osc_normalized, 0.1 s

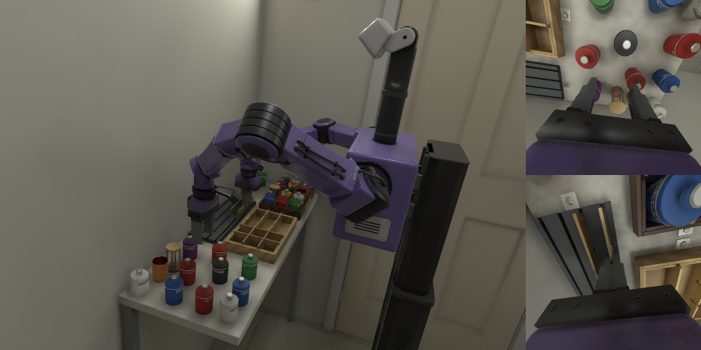R 531 -214 34, 0 0 -100, -100 -2 0, 3. L 488 219 123, 0 0 -100, 0 100 0, 57. Base. Camera 38 1038 677, 31 -88 -36, -93 -36 9

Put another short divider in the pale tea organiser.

[0.001, 0.000, 0.024, 0.000, 0.000, 0.000, 1.00, 0.000, 0.000, 0.000, 0.000, 0.000, 0.000, -0.21, 0.000, 0.000, 0.000]
